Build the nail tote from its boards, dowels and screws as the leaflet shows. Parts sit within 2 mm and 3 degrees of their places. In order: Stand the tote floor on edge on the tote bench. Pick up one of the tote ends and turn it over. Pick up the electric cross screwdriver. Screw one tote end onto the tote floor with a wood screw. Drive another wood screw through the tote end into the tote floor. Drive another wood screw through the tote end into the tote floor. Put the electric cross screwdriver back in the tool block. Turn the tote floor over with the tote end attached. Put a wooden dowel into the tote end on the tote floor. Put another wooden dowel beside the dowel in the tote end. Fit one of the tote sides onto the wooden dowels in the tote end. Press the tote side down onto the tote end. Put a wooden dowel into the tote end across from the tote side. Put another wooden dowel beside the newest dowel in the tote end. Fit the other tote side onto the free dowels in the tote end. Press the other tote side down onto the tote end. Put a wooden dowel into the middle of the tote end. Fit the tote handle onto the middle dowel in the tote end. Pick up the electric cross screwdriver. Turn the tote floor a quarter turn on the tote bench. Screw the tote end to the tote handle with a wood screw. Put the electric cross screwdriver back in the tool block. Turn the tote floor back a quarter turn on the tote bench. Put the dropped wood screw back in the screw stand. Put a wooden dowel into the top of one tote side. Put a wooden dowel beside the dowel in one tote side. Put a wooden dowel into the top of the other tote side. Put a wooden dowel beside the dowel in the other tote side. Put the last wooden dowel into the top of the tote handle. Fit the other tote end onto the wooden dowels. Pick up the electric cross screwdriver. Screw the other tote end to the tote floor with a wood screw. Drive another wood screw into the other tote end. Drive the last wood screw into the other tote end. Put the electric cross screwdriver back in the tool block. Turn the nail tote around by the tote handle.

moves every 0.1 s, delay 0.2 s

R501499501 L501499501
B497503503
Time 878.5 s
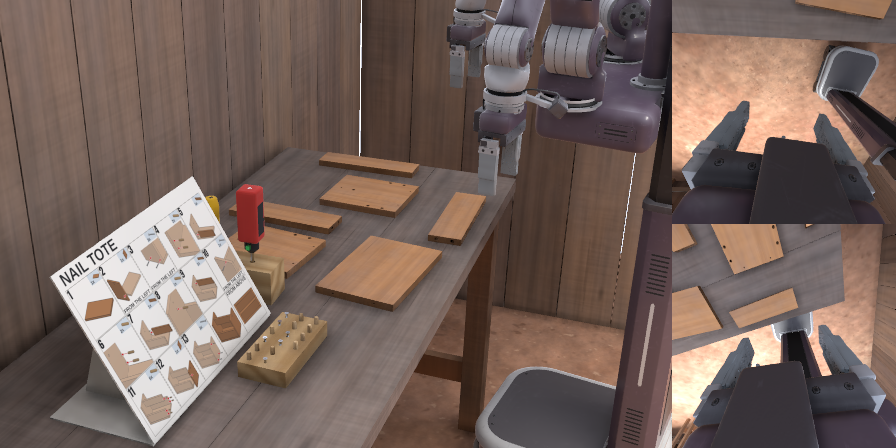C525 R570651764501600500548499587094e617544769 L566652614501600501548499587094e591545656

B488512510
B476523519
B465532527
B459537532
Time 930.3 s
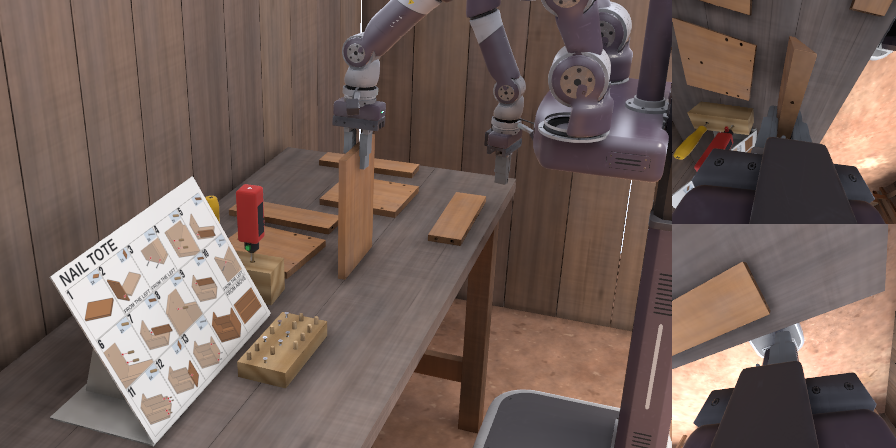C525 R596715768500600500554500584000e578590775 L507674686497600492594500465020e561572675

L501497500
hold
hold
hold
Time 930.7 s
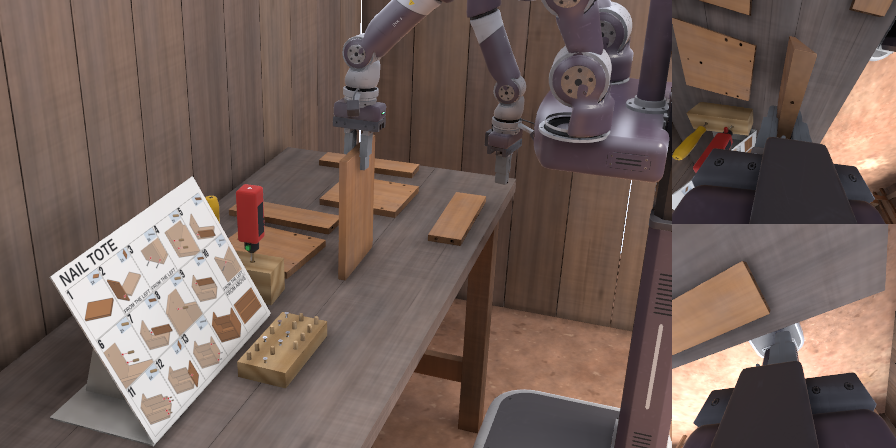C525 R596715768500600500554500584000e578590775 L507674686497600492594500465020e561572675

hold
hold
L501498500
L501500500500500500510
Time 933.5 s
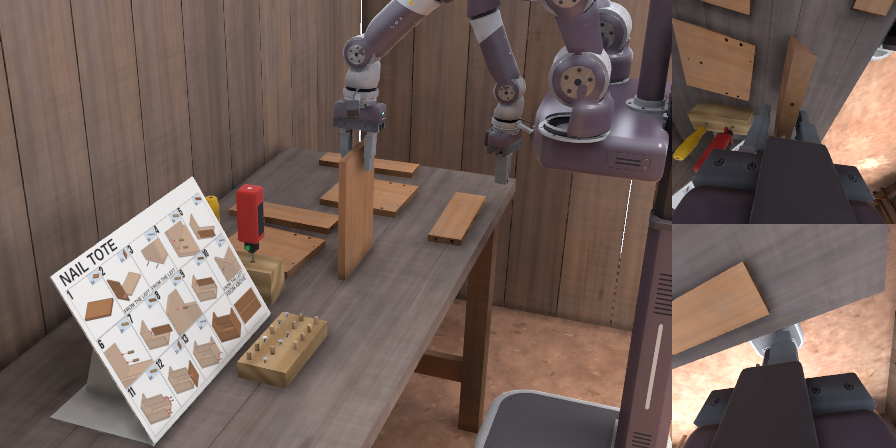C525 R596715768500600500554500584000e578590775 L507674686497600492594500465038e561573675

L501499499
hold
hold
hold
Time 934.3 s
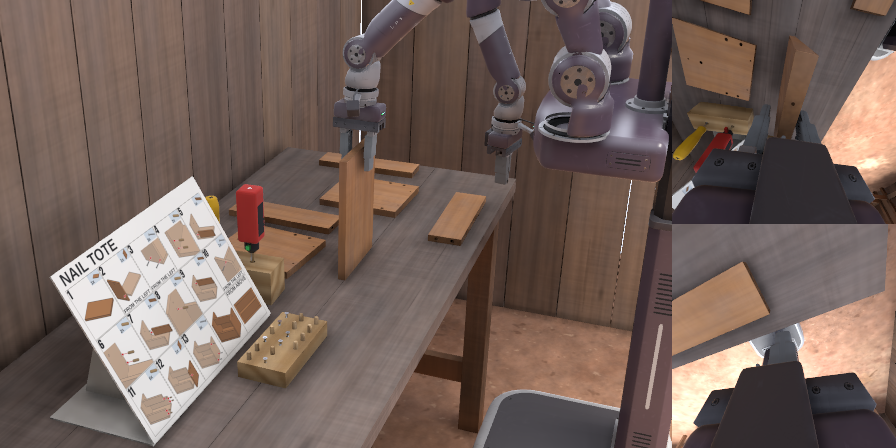C525 R596715768500600500554500584000e578590775 L507674686497600492594500465047e561573675

L502484500500500501510
L502474502
L503466503
L504461504
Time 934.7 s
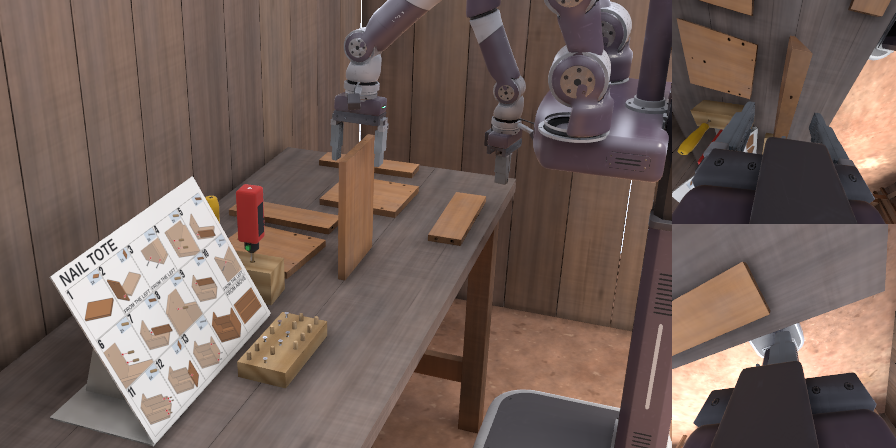C525 R596715768500600500554500584000e578590775 L508668686496600492594501465079e563569675

L507463506501498499495
L514472515501493499500
L523483526501488500491
L532497537501482500500
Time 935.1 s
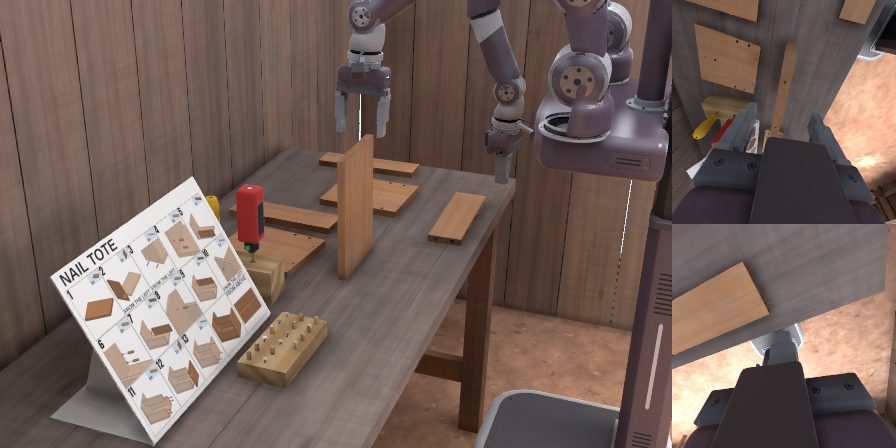C525 R596715768500600500554500584000e578590775 L510654690496600493595501469074e570562675

L538508545501478500489
L538515551502475500500
L535519553503474500488
L531522553503473499500
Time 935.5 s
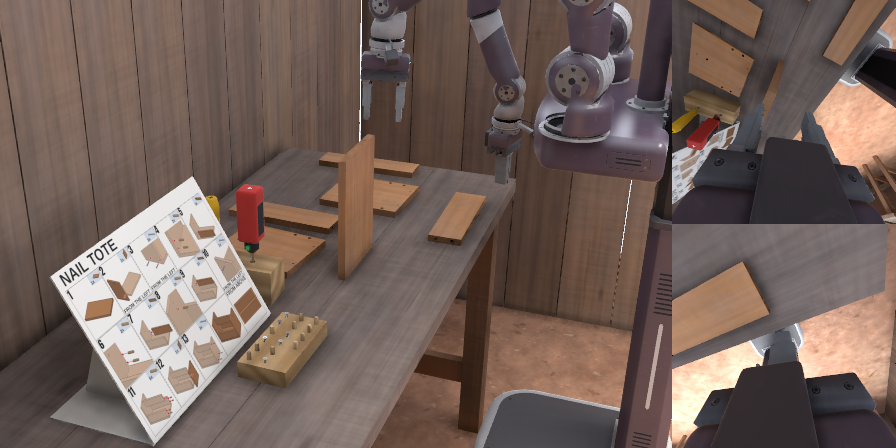C525 R596715768500600500554500584000e578590775 L524656708497600492600503498054e575561681

L527525554503472499486
L522528555503472500500
L517530555503472500485
L513532554503472500500
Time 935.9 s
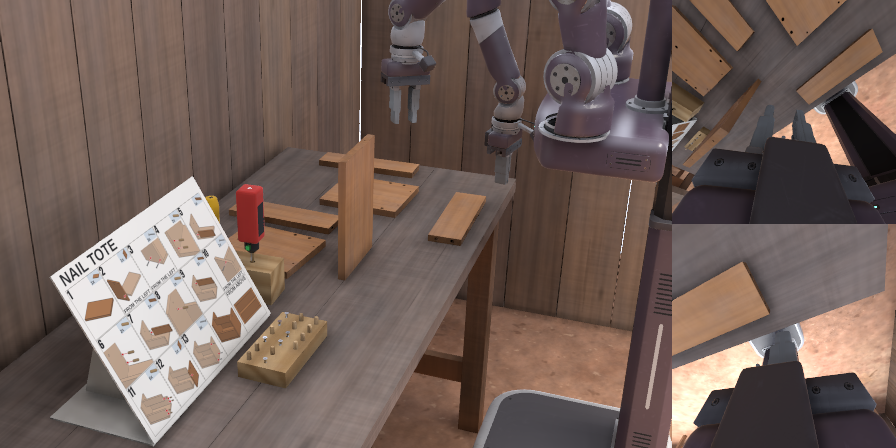C525 R596715768500600500554500584000e578590775 L534666730499600494593503537028e575568694

L509533553503472501493
L505533551503472501500
L503532550503472501495
L504527547503474500500
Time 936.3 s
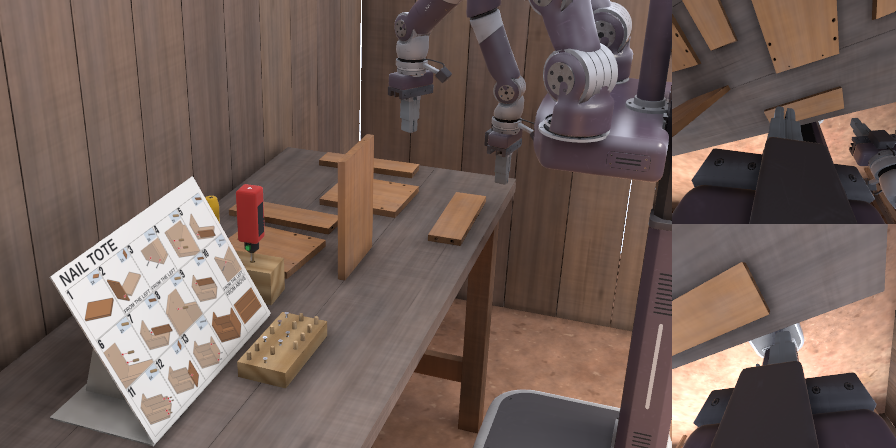C525 R596715768500600500554500584000e578590775 L537679753500600496571503571003e572582709

L506521542503476500500
L506513530503482501500
L506507518503488501500
L503502508502494501500
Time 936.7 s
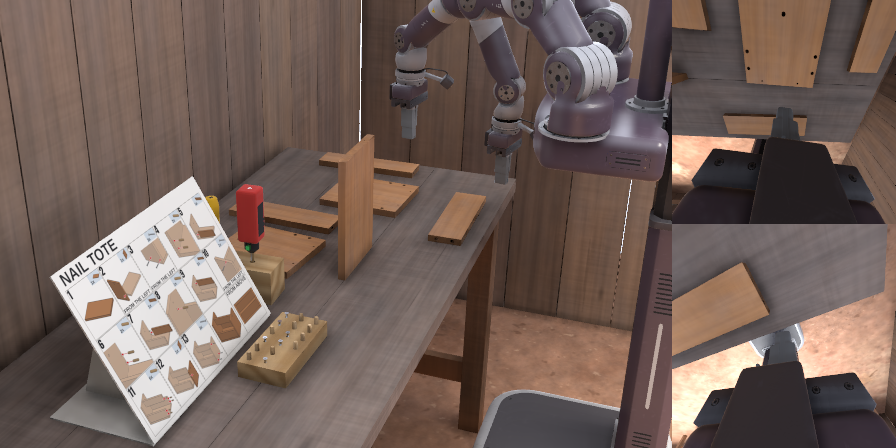C525 R596715768500600500554500584000e578590775 L539688770500600498544502590000e571595720

L501500502
hold
hold
hold
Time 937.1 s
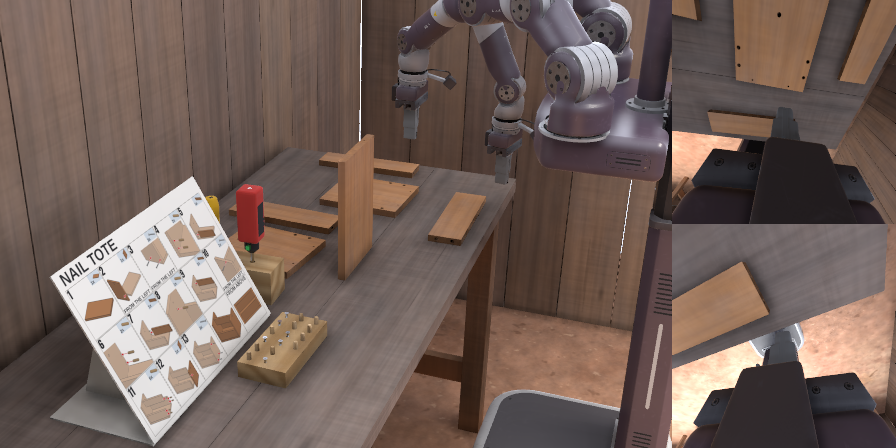C525 R596715768500600500554500584000e578590775 L540689772500600499539501592000e571597721

hold
L500499498
hold
L500499498
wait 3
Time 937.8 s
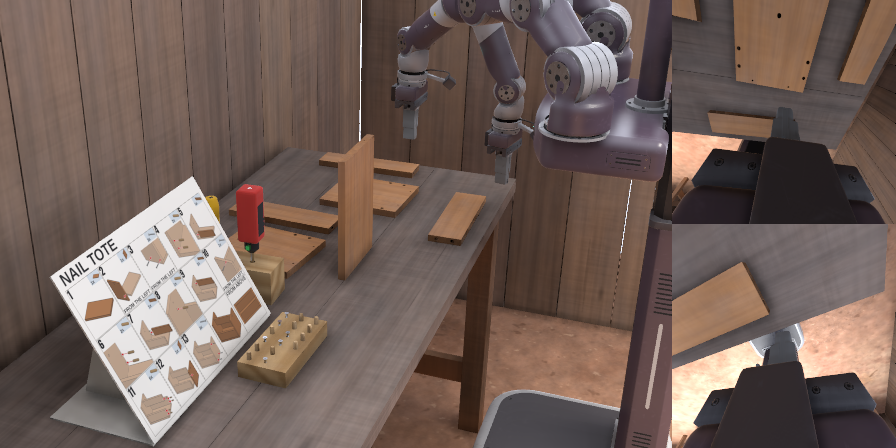C525 R596715768500600500554500584000e578590775 L539689772500600499539501592000e571596721

B501501500
B505507500
B512518500
B521531500
B528541500
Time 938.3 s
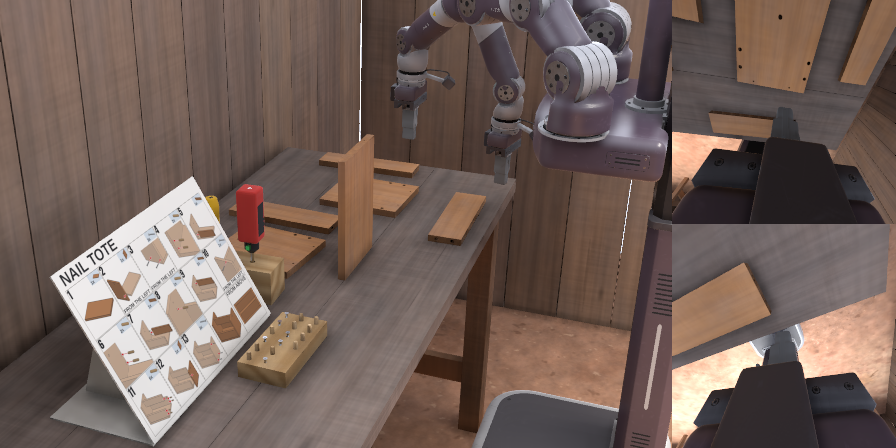C525 R593715766499600500554501584000e575590773 L537689770499600499539501592000e568597719

B532547500
B533548500
B531545500
B526537500
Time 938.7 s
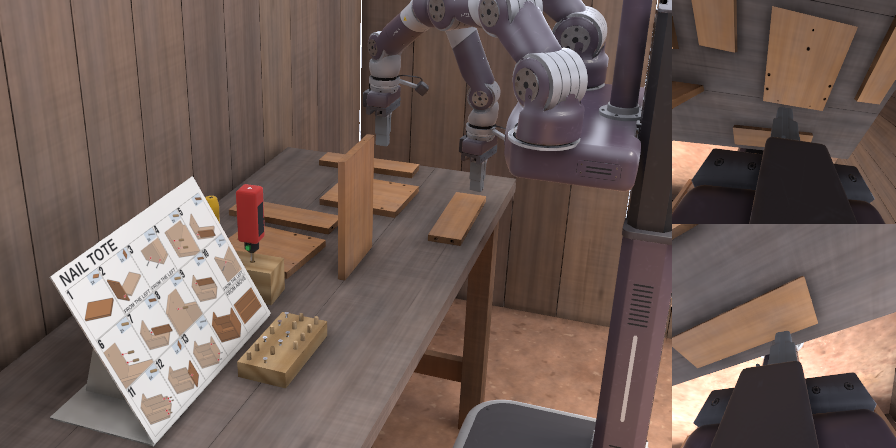C525 R574715752500600500554500584000e557590760 L517689756500600500539500592000e550596706

B518527500
B509514500
hold
hold
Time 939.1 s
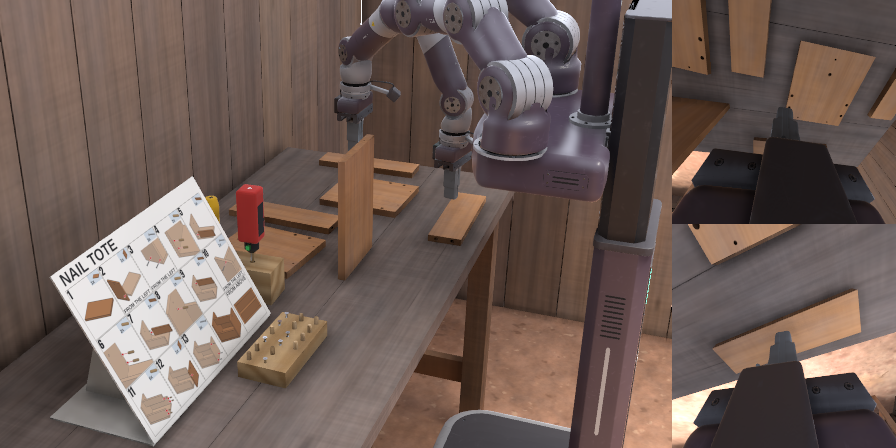C525 R562715744500600500554499584000e545590752 L505689748500600500539500592000e538596698

hold
hold
hold
hold
